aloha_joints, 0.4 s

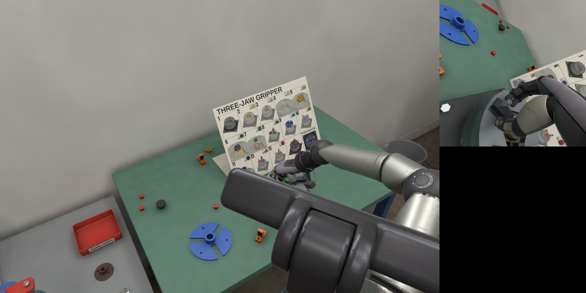R joints 133 49 28 89 -34 -35 -45, 559 -222 961, 2 -1 -100, 69 72 1, 28, tips 12 19 105, 19 59 105, 6 60 106, -8 34 55. Torso joints 753. Base. Camera -77 108 1721, 75 -16 -64, -25 -97 -5
[2.323, 0.859, 0.493, 1.553, -0.585, -0.618, -0.794, 0.35, 0.012, 0.019, 0.105, 0.019, 0.059, 0.105, 0.006, 0.060, 0.106, -0.008, 0.034, 0.055, 0.753, 0.000, 0.000, 0.000]

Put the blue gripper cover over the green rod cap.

[2.393, 0.844, 0.497, 1.523, -0.564, -0.713, -0.767, 0.35, 0.013, 0.019, 0.105, 0.019, 0.060, 0.105, 0.006, 0.060, 0.106, -0.008, 0.034, 0.055, 0.752, 0.000, 0.000, -0.001]
